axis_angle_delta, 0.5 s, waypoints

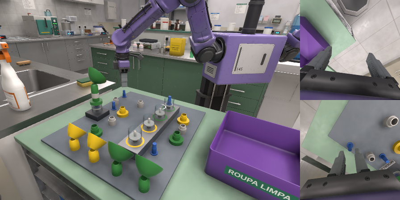R 31 -634 85, 0 1 -100, 99 12 0, 28. L 423 18 282, 0 0 -100, 0 100 0, 94. Base. Camera 810 -666 371, -88 19 -44, 20 98 4

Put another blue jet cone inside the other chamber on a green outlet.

right position: 0.0 0.0 -3.6; rotation: -0.88 0.46 0.05 0.1
left position: 0.0 0.0 0.0
base: 0.0 0.0 0.0
